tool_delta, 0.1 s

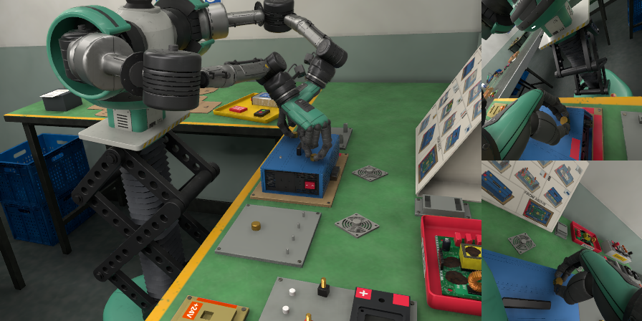R 139 401 909, 1 100 0, 77 -1 -64, 9, tips 14 34 124, 24 58 125, 6 58 126, -10 43 56, -22 42 51. L 111 402 1066, 1 100 0, 96 -1 27, 9, tips 16 -34 124, 24 -57 125, 6 -59 125, -10 -42 56, -22 -42 51. Base. Camera 492, -3 41 91, 100 8 0

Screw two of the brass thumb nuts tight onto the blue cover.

R499502500500499500501t499499500i500501500m500502500r500500500l501500500 L499500499499501499501t500501500i500499500m500499500r500501501l500500500 B500500500
